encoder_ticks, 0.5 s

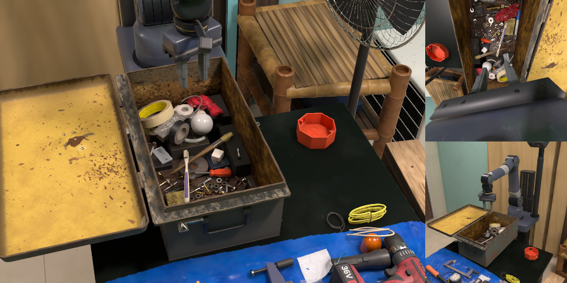R joints 0 18 79 0 83 -21, 476 0 308, -1 0 -100, 35 -94 0, 37. Torso joints 444. Camera 1431 -206 1063, -70 18 -69, 25 97 0
2048,2258,2945,2046,2991,1814,37,444

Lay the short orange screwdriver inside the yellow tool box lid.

2029,2309,3028,2049,2858,1595,22,444
